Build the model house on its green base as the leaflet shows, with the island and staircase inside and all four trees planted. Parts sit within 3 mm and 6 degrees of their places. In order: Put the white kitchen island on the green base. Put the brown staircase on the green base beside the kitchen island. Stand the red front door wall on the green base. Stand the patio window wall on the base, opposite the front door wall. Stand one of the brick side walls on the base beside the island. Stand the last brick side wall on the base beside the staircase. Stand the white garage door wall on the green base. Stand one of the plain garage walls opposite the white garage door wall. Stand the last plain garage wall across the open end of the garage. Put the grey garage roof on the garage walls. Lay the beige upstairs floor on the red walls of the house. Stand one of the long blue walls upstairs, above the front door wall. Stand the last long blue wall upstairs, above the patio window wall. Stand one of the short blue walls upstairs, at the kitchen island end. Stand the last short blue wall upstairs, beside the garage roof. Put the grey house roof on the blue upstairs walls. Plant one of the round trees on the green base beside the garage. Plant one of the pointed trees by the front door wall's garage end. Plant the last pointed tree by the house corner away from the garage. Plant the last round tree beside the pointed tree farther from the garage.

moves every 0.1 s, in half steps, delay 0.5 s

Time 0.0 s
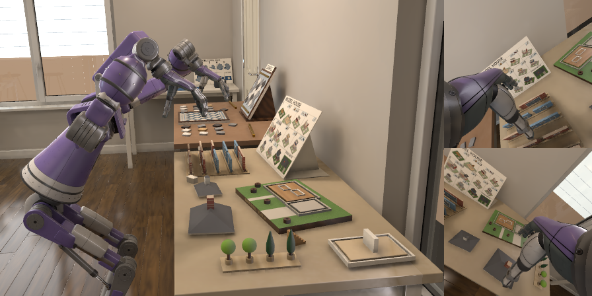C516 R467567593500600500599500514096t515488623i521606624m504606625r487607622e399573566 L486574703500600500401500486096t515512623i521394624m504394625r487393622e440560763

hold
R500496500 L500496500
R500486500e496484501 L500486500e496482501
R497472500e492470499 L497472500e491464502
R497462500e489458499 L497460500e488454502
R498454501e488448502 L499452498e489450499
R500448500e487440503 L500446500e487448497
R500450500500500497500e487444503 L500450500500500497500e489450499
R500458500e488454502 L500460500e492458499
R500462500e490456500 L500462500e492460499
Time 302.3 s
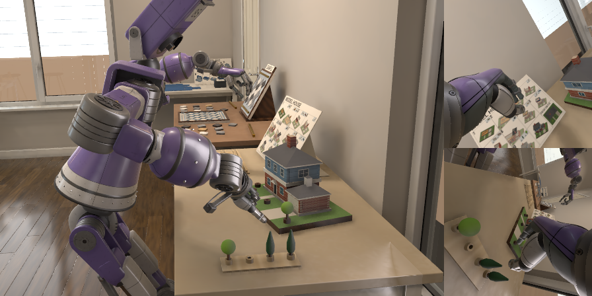C516 R517620516563576516476500597026t515519624i515576625m506543575r490540566e436545463 L518569701541591490412542522012t514467624i523439625m506439625r490460566e407555710

hold
hold
R508508506
R514518511
R522526508
R524530504
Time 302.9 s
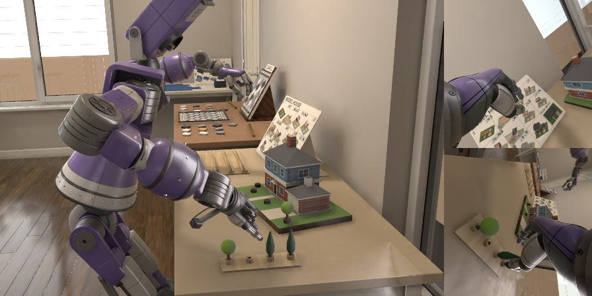C516 R516627510564576507490500599026t515519624i515576625m506543575r490540566e434546463 L519569701541591490412542522012t514467624i523439625m506439625r490460566e407555710

R525530503
R524528501
R518522500
R513516500
R507508502
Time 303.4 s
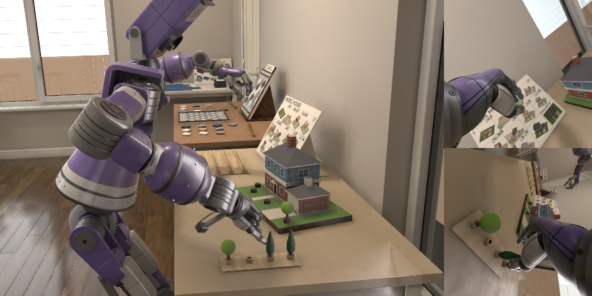C516 R520631512564576507490500599026t515519624i515576625m506543575r490540566e439548462 L519569701541591490412542522012t514467624i523439625m506439625r490460566e407555710

hold
hold
Rt500503500i500497500
Rt500505500i500495500
Ri500495500
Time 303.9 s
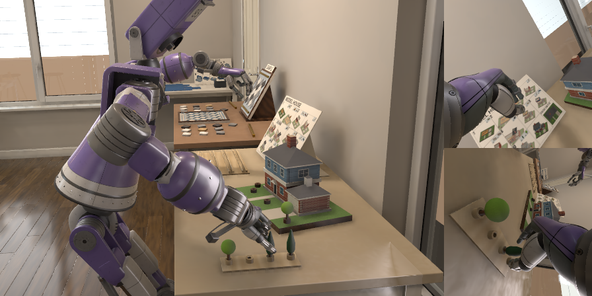C516 R525637513564576507490500599026t515519624i515576625m506543575r490540566e448551463 L519569701541591490412542522012t514467624i523439625m506439625r490460566e407555710

Rt500504500i500495500
Rt500504500i500495500
Rt500504500i500494500
Rt500504500i500494500
Rt500505500i500494500
Rt500505500i500494500
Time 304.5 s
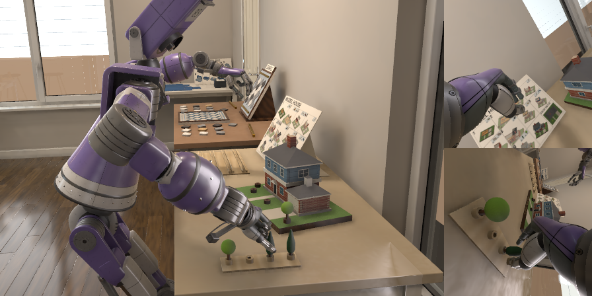C516 R525637513564576507490500599019t515524624i515571626m506543575r490540566e448551463 L519569701541591490412542522012t514467624i523439625m506439625r490460566e407555710

Rt500505500i500494500
Rt501503499i501495499m500500499
Rt501508498i502491497m500500497r500500498
Rt501510497i502489496r500500497
Rm500500497
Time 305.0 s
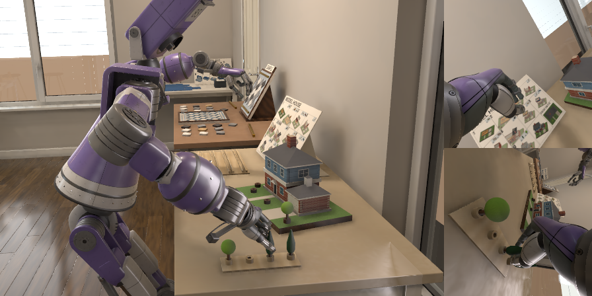C516 R525637513564576507490500599010t515529625i515563626m506544575r490540566e448551463 L519569701541591490412542522012t514467624i523439625m506439625r490460566e407555710

Rt501513496i502489496m500500497r500500497
Rt501514496m500500497r500500497
Ri502488496m500500497
Ri501487496m500500497r500500497
R500492500m500500497
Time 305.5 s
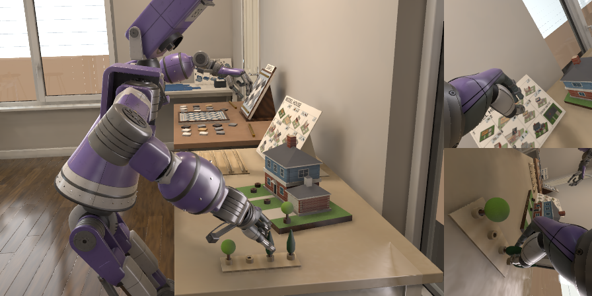C516 R525637513564576507490500599008t515529625i516561626m506544572r490540563e448551463 L519569701541591490412542522012t514467624i523439625m506439625r490460566e407555710

R500478500m500500497r500501497
R500454500
R500436500m500500497
R499456498r500501499
hold
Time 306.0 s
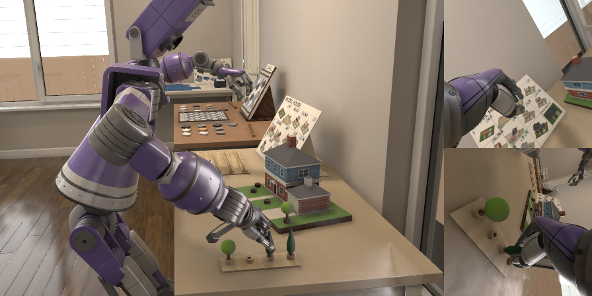C516 R525637513564576507490500599008t515530624i516561625m506544567r490541559e448551463 L519569701541591490412542522012t514467624i523439625m506439625r490460566e407555710

R503498500
hold
hold
hold
R501494530500502500500
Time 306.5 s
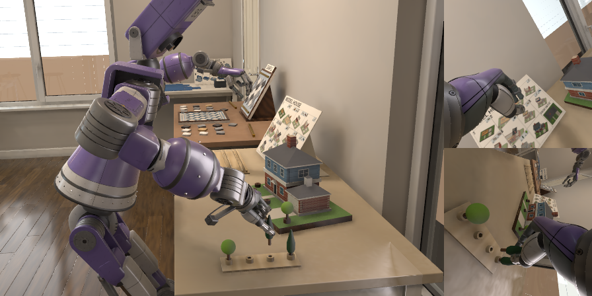C516 R525626512564576507490500599008t515530624i515561625m506544563r490542557e442548462 L519569701541591490412542522012t514467624i523439625m506439625r490460566e407555710

R504490559
R506490567498502501500
R506490565500502500500
R505490563501502502500
R504490562501502502500
R504490562
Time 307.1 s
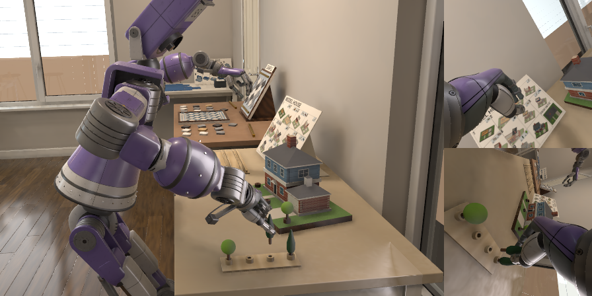C516 R525625515564576506490500600008t515530624i515561625m506544563r490542556e443548462 L519569701541591490412542522012t514467624i523439625m506439625r490460566e407555710

R505492560502504499500
R505492560
R505492566501502502500
R508490589501504502500
R510488610500506500500
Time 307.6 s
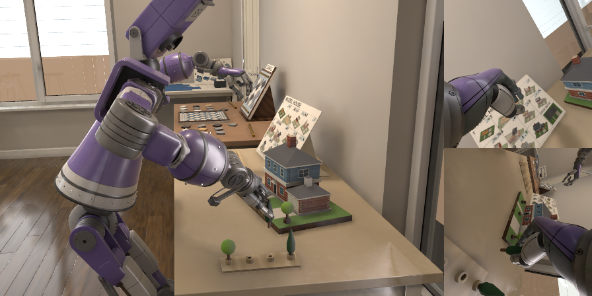C516 R526623534564577505492500600007t515530624i515561625m506544563r490542556e454549463 L519569701541591490412542522012t514467624i523439625m506439625r490460566e407555710

R512488619500506500500
R512492622500506500500
R510496620500506500500
R509502616501506502500
R507510607
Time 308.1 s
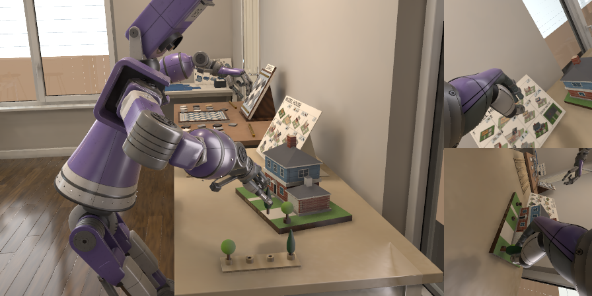C516 R528620555563577504495499600007t515530624i515561625m506544563r490542556e471560468 L519569701541591490412542522012t514467624i523439625m506439625r490460566e407555710

R506520590502502499500
R504528562
R501530533
R499518511500500500500
hold
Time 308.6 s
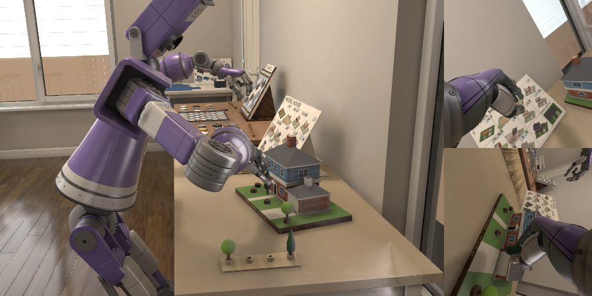C516 R531619584563578500500499600007t515530624i515561625m506544563r490542556e492576486 L519569701541591490412542522012t514467624i523439625m506439625r490460566e407555710

hold
hold
hold
R502500499
R504504499
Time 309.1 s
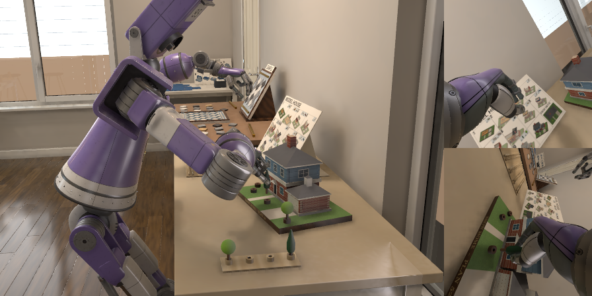C516 R532625599563578500502499600007t515530624i515561625m506544563r490542556e499586500 L519569701541591490412542522012t514467624i523439625m506439625r490460566e407555710

R504518499
R500530500
R500526500
R500514500
R500510500
R500508500
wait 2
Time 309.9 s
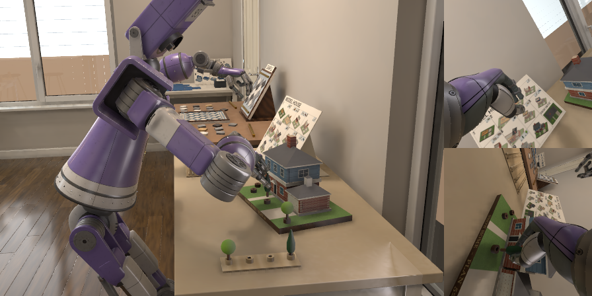C516 R532629598563578500501499600007t515530624i515561625m506544563r490542556e497588500 L519569701541591490412542522012t514467624i523439625m506439625r490460566e407555710

R500500500
hold
hold
R500510500
R500518500
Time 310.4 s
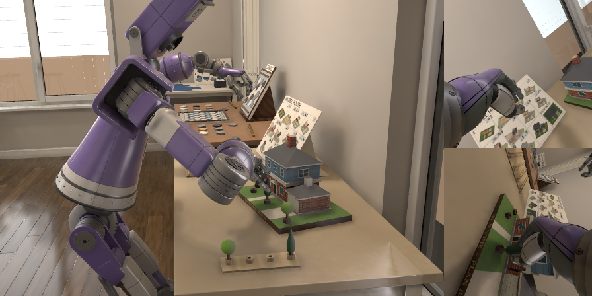C516 R532631599563578500501499600007t515530624i515561625m506544563r490542556e497588500 L519569701541591490412542522012t514467624i523439625m506439625r490460566e407555710

R500514500
hold
hold
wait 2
Rt501506499i501493499
Rt501500500i500499500
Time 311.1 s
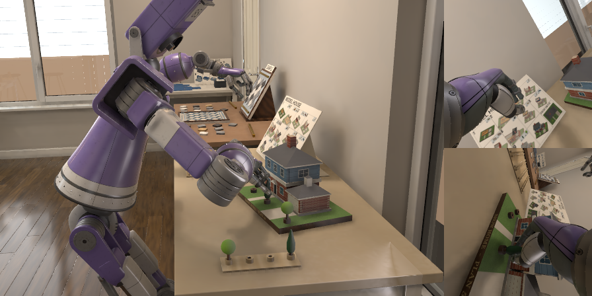C516 R532634599563577500501499600007t515530624i515561625m506544563r490542556e496590501 L519569701541591490412542522012t514467624i523439625m506439625r490460566e407555710

Rt500499500i500501500
Rt500498500i500501500
Rt500498500i500502500
Rt500497500i500503500
Rt500494500i499508499m500501503r500499504
Rt501496500m500499504r500499505
Ri500505500m500497505r500499505
